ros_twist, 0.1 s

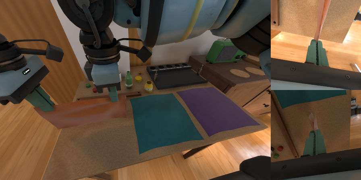R 448 9 165, 0 0 -100, -100 -1 0, 2. L 448 190 166, 0 1 -100, -100 0 0, 2. Base. Head -11 43. Camera 251 -17 367, 72 -15 -68, -20 -98 0

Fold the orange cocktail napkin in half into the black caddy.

right_twist: {linear: {x: 0.000, y: 0.000, z: 0.000}, angular: {x: 0.00, y: 0.00, z: 0.00}}
right_gripper: {position: 0.000}
left_twist: {linear: {x: 0.000, y: 0.000, z: 0.000}, angular: {x: 0.00, y: 0.00, z: 0.00}}
left_gripper: {position: 0.000}
cmd_vel: {linear: {x: 0.000, y: 0.000}, angular: {z: 0.00}}
head: {pan: 0.00, tilt: 0.00}
